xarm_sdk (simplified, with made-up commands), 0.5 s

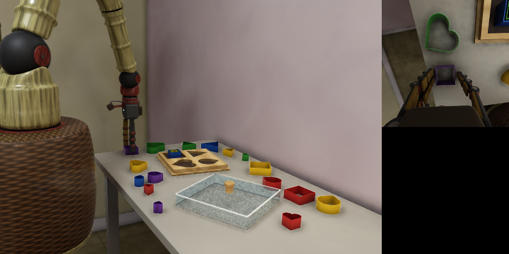R 448 309 35, 0 0 -100, -18 -98 0, 66. Base. Camera -90 -1054 446, 51 83 -22, 86 -52 2
arm.set_servo_cartesian([448.3, 309.3, 35.2, -180.0, 0.1, -10.5])
arm.set_gripper_position(423)
base.move(0.0, 0.0, 0.0)

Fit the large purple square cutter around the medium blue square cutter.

arm.set_servo_cartesian([448.5, 309.3, 34.8, -179.9, -0.2, -10.5])
arm.set_gripper_position(326)
base.move(-0.1, -0.2, 0.0)
